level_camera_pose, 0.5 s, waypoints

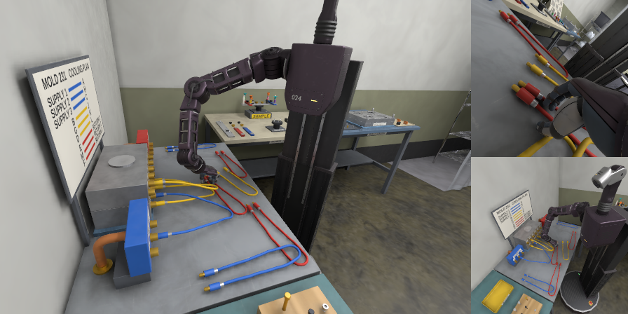R -86 556 851, 2 100 10, 81 -7 59, 26, tips 13 20 104, 20 59 105, 5 59 105, -9 34 55, -18 33 50. Base. Camera 572, 3 44 90, 100 -7 0
R479639463502600510581493559026t500500500i500500500m500500500r500500500l500500500 B500500500

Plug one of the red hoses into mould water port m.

R480639465502600509581493559028m500499500
